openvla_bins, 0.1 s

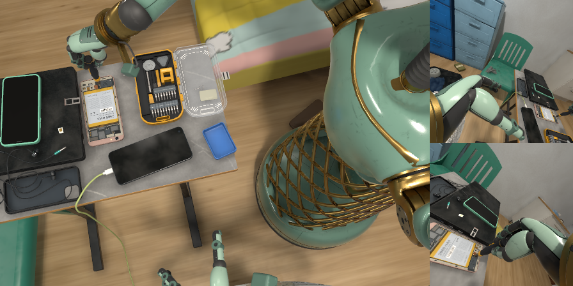R -240 -155 824, -11 29 95, -99 -14 -8, 5, tips 12 31 104, 20 49 105, 5 47 105. L -35 166 619, -38 -64 67, 78 -61 -14, 81, tips 13 10 103, 18 -89 104, 3 -89 105. Camera 853, 0 -30 -95

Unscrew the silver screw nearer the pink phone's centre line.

128 128 128 130 121 107 0 128 128 128 128 128 128 128 128 128 128 128 128 128 128 128 255 128 128 128 128 128 128 128 128 128
